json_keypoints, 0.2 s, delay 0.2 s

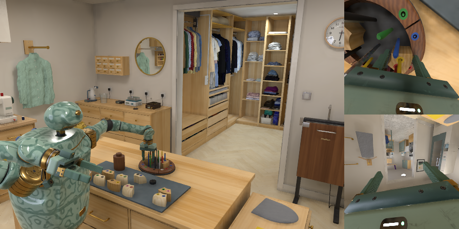R 401 -354 1296, 96 6 -29, -12 97 -21, 110. L 307 672 908, 0 -1 -100, -99 13 0, 62. Base. Camera 768 -1069 1671, -16 96 -23, 99 17 1
{"right": {"points": [285.8, -360.6, 1331.0, 408.5, -416.8, 1310.1, 392.6, -290.7, 1282.5]}, "left": {"points": [306.9, 672.9, 1028.2, 266.1, 677.7, 908.1, 347.9, 666.6, 908.3]}, "base": [0.0, 0.0, 0.000]}

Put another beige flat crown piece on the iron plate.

{"right": {"points": [285.8, -360.6, 1331.0, 408.4, -416.8, 1310.1, 392.5, -290.8, 1282.5]}, "left": {"points": [306.5, 672.9, 1065.3, 265.8, 677.8, 945.2, 347.5, 666.7, 945.3]}}
